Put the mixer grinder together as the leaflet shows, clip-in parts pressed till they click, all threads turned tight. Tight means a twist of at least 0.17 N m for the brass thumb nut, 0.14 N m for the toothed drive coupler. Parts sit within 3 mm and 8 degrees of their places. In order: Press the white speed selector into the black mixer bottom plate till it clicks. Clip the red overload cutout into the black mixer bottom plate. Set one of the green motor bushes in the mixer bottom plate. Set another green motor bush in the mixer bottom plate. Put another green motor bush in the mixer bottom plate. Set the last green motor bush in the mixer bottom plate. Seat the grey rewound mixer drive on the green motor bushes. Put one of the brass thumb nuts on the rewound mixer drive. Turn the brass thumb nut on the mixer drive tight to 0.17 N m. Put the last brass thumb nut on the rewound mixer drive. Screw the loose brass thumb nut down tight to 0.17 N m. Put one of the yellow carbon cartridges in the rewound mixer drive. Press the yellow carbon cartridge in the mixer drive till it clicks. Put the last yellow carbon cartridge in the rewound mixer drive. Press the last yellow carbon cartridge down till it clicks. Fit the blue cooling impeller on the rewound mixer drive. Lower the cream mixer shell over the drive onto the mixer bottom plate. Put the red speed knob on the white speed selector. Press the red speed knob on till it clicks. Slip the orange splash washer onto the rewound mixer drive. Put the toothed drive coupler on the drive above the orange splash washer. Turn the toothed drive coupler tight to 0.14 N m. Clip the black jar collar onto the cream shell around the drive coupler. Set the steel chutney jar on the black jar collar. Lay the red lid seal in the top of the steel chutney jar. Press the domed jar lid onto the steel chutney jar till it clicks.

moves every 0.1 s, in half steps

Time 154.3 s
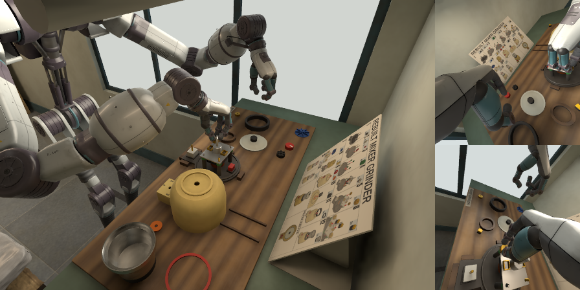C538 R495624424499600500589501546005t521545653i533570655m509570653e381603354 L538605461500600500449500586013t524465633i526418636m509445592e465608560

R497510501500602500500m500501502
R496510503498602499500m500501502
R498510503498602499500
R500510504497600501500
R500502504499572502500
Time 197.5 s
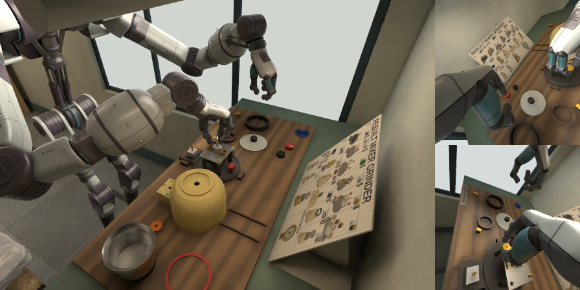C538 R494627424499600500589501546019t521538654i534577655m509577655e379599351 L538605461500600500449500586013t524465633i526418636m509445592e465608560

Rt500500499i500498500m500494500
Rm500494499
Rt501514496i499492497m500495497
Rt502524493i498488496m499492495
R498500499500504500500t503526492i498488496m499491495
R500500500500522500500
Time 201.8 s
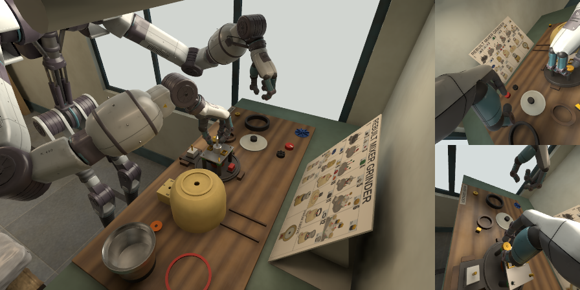C538 R494628423500600500589500546020t521538653i534578655m509578655e379599350 L538605461500600500449500586013t524465633i526418636m509445592e465608560

R500502500500506500500t500499500i500498500m500501500
R499502502500508500500t501510497i499494498m500495498
R499502502500522500500t502522493i498489496m500489496
R500502500500538500500t503524492i498489496m500489495e500512509
R500500500500550500500t503520494m500492497
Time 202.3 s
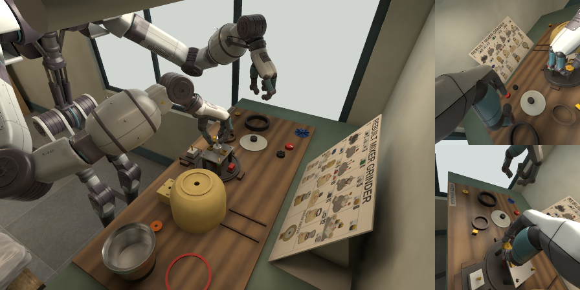C538 R494628424500600500596500527015t520541652i534576654m509576653e378601351 L538605461500600500449500586013t524465633i526418636m509445592e465608560

R500500500500554500500t504523492i498488496m499489496
R500500500500558500500t505523492
R500502500498558499500t507526490i498488496m499487494
R501502503497558501500t509529489i497486495m499487494
R501500503497554501500e527518538
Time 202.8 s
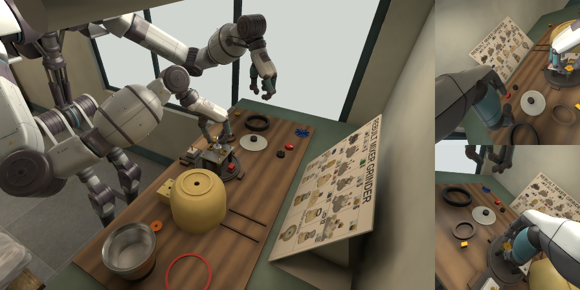C538 R494628424500600500598500479012t515543652i534575654m508575653e381607359 L538605461500600500449500586013t524465633i526418636m509445592e465608560

R501500503497536501500t512528489
R500500500498516499500
Rt516528489
hold
hold
R500500500499502502500t509514496i498493497m500493497
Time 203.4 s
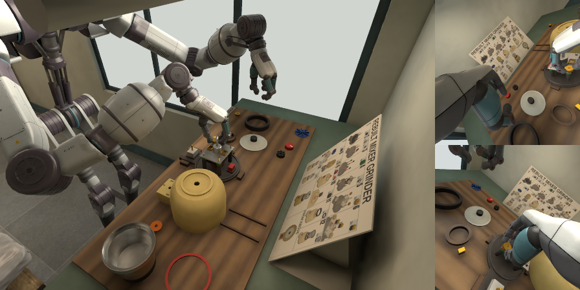C538 R494628424501600500595499468012t514543651i534575654m508575653e383609362 L538605461500600500449500586013t524465633i526418636m509445592e465608560

Rt499500500i500499500m500499500
Rt500499500i500501500m500501500
hold
Rt501500500m500501500
Rt501499500i500501500m500501500
Rt501496500i500504500m500504500
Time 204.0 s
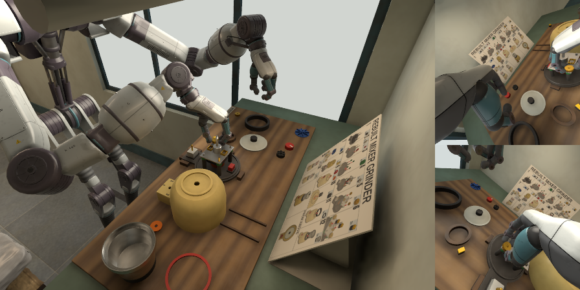C538 R494628424500600499595500468017t513540652i535578654m508578654e384609362 L538605461500600500449500586013t524465633i526418636m509445592e465608560

Rt501496500m500504500
Rm500504500
Rt500499500i500499500m500502500
R500500500500484500500
R501500498500456500500m500499500
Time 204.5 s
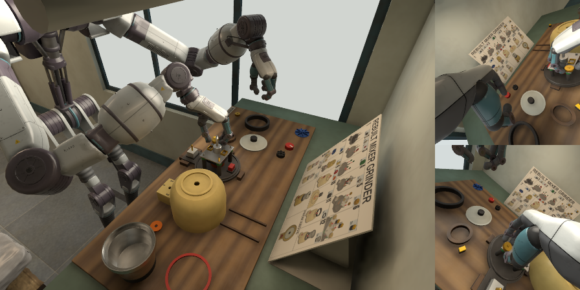C538 R494628424500600499597500474023t514537652i535580654m508581653e383608362 L538605461500600500449500586013t524465633i526418636m509445592e465608560

R500500496502432501500t500501500
R500500496502424501500t501500500e475462447
R500500496502422501500t503498501i499501500
R502500497502422501500t504498501m501500501
R503500499503438499500t504498501i499502500m501501501
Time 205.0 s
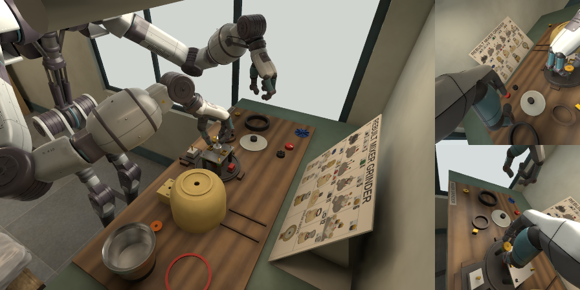C538 R494628424499600499593501538024t518535652i534580654m509580654e379600351 L538605461500600500449500586013t524465633i526418636m509445592e465608560

R501500498503468499500t503499501
hold
R499500497502498501500
R500502500t500499500
Rt500498500
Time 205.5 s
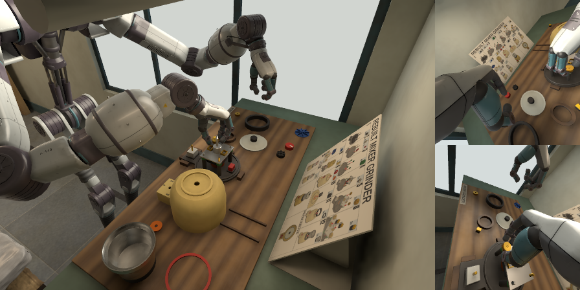C538 R494628424500600500589500546026t520535653i533581654m509581654e379598349 L538605461500600500449500586013t524465633i526418636m509445592e465608560

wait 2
Rt501503500i500498500m500497500
Rt501504500i500497500m500496500
Rt501504500m500496500
Rt501504500i500497500m500501500
Rt500499500i500497500
Ri500497500
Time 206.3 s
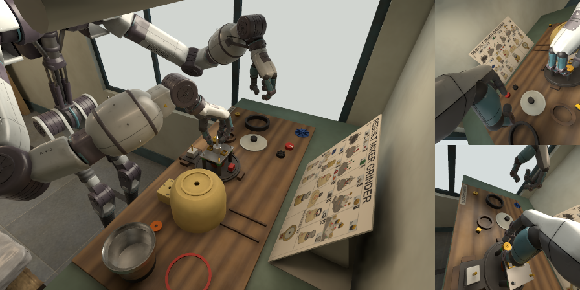C538 R494628424500600500589500546021t521538653i534577654m509580654e379598350 L538605461500600500449500586013t524465633i526418636m509445592e465608560

Rt501504499i500499500m500498500
Rt502517495i499494498m499492497
Rt503529490i498488496m499487495
Rt504531489i498486495m499487495
R502500501500512500500i498486495
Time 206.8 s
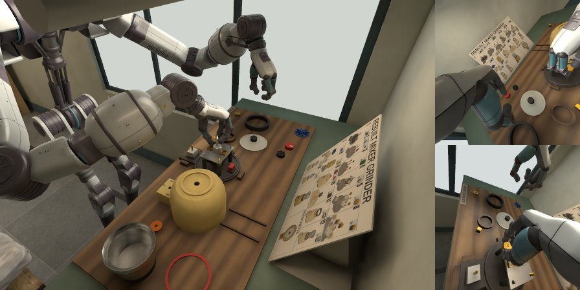C538 R494628423499600500589501545014t521542652i534576654m508576653e379598349 L538605461500600500449500586013t524465633i526418636m509445592e465608560

R502500501500534500500i497485495
R502500501500550500500t503528489
R502502501498558499500
R503500499498558499500
R501502498498558499500
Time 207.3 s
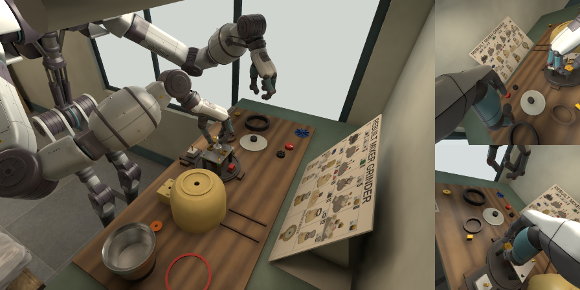C538 R494628424499600500600501504013t516542652i533574654m508577654e380603354 L538605462500600500449500586013t524465633i526418636m509445592e465608560

R501502498500558500500t510528489i498488495m500486494e520522534
R500502500498560499500
R502500501498548499500
Rt513527490i497487495m499488495
hold
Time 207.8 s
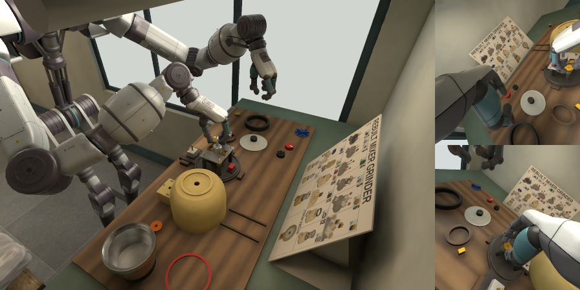C538 R494628424500600500595500468011t513543651i535574653m509576653e384608361 L538605461500600500449500586013t524465633i526418636m509445592e465608560

R500500500499502502500t516528490
hold
Rt517528489
Rt518533486i496484494m499484493
Rt520540481i495481492m499481491
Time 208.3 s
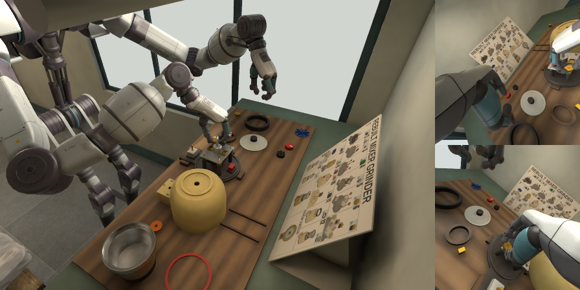C538 R494628424500600500595500468011t513544651i535574653m508576653e384608362 L538605461500600500449500586013t524465633i526418636m509445592e465608560

R501500498500506500500t520541480i495480492m499480491
R501500498500512500500t520541479i495479491m499480490
R500500500500516500500t521541479
R500500500500516500500
R500500500500516500500
